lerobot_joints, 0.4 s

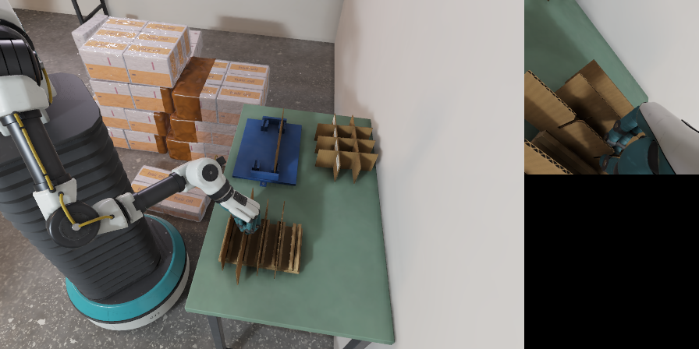R joints -14 39 102 -3 -71 55, 346 -520 89, -13 -20 -97, 73 -68 5, 0, tips 15 38 124, 24 52 125, 6 52 125, -10 40 64, -21 39 58. Torso joints 453. Base. Camera 67 -929 917, 40 51 -76, 81 -58 4
{"j1.pos": -14.0, "j2.pos": 38.8, "j3.pos": 101.6, "j4.pos": -2.9, "j5.pos": -71.3, "j6.pos": 54.8, "grip.pos": 0, "thumb_x.pos": 14.9, "thumb_y.pos": 38.0, "thumb_z.pos": 124.1, "index_x.pos": 23.7, "index_y.pos": 51.7, "index_z.pos": 125.3, "middle_x.pos": 5.9, "middle_y.pos": 51.9, "middle_z.pos": 124.9, "ring_x.pos": -9.6, "ring_y.pos": 40.1, "ring_z.pos": 63.5, "little_x.pos": -20.9, "little_y.pos": 38.7, "little_z.pos": 57.8, "t1.pos": 452.8, "forward.pos": 0.0, "left.pos": 0.0, "turn_left.pos": 0.0}

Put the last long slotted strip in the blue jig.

{"j1.pos": -15.3, "j2.pos": 43.1, "j3.pos": 105.9, "j4.pos": 0.5, "j5.pos": -74.6, "j6.pos": 56.6, "grip.pos": 0, "thumb_x.pos": 15.9, "thumb_y.pos": 48.8, "thumb_z.pos": 120.8, "index_x.pos": 22.3, "index_y.pos": 46.1, "index_z.pos": 123.1, "middle_x.pos": 5.4, "middle_y.pos": 47.5, "middle_z.pos": 122.8, "ring_x.pos": -9.6, "ring_y.pos": 40.0, "ring_z.pos": 58.9, "little_x.pos": -19.7, "little_y.pos": 39.7, "little_z.pos": 54.3, "t1.pos": 452.9, "forward.pos": 0.0, "left.pos": 0.1, "turn_left.pos": 0.0}
